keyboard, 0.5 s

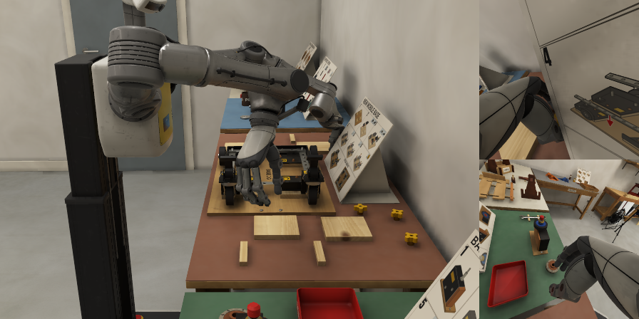R 58 435 1027, 28 96 -5, -65 15 -74, 36, tips 14 24 134, 25 76 135, 6 77 135, -11 77 132. L 385 658 1994, 0 100 0, -66 0 -75, 46, tips 14 -20 134, 25 -82 136, 7 -82 135, -11 -43 71. Base. Camera 1508, -1 33 95, 100 2 0

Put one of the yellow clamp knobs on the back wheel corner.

L> x15 thumb 1 -7 0 index 0 10 0 middle 0 9 0
